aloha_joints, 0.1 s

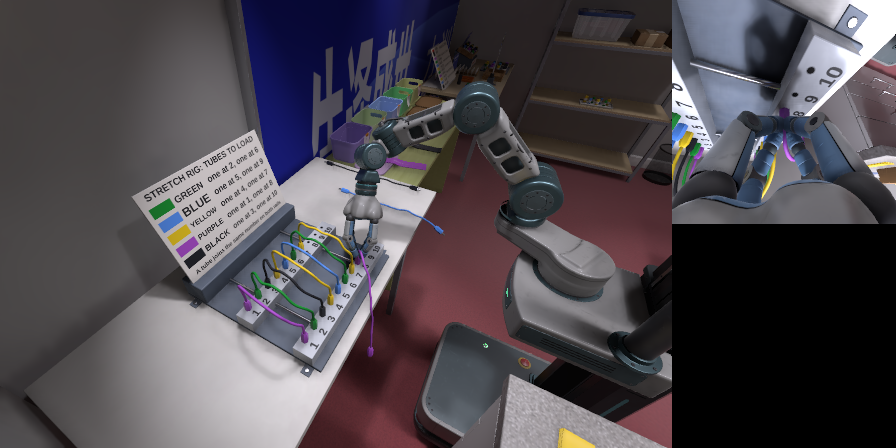R joints 29 -38 39 91 -46 46 -111, 563 169 887, -17 48 -86, -88 33 35, 5, tips 0 -11 157, 10 0 158, 0 14 159, -13 0 159. Torso joints 560. Base. Camera 326 731 1515, 37 -66 -66, -87 -49 1
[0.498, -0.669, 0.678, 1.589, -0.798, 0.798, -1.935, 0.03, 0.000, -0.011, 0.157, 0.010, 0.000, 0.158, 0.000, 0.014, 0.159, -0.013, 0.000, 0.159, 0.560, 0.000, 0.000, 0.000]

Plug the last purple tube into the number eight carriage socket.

[0.495, -0.670, 0.693, 1.590, -0.780, 0.793, -1.941, 0.00, 0.000, -0.006, 0.155, 0.000, 0.000, 0.153, 0.000, 0.001, 0.153, -0.001, 0.000, 0.153, 0.559, 0.000, 0.000, 0.000]
